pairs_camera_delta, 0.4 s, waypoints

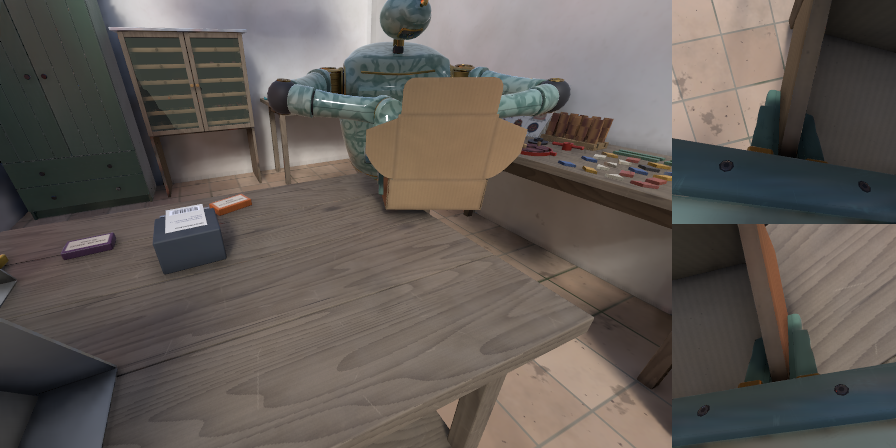R 133 -91 819, -1 100 6, -100 -1 2, 9. L 363 -93 817, 0 100 5, -100 0 3, 9. Base. Camera 365, -1 -88 -48

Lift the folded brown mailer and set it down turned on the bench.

R: position x=+1 y=+1 z=+0 rotation rx=+0.3 ry=-0.3 rz=-0.2 grip=-9 | L: position x=+0 y=+1 z=+0 rotation rx=-0.2 ry=-0.1 rz=-0.1 grip=-9 | base forward=-21 left=-24 turn_left=+3.0
